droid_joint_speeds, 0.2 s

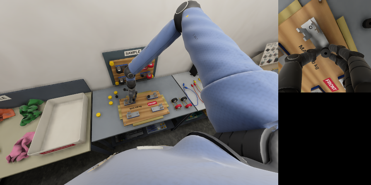R joints 101 15 -139 108 -44 -4 -152, 656 -71 64, 1 0 -100, 86 -51 1, 22, tips 0 -22 177, 15 21 178, -15 23 179. Torso joints 856. Camera 132 -21 864, 59 -13 -79, -22 -98 0

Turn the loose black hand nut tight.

[-0.13, 0.13, 0.22, -0.03, -0.23, -0.06, 1.32, 0.88, 0.000, -0.009, 0.005, 0.000, -0.013, 0.000, 0.000, 0.000, 0.000, 0.000]
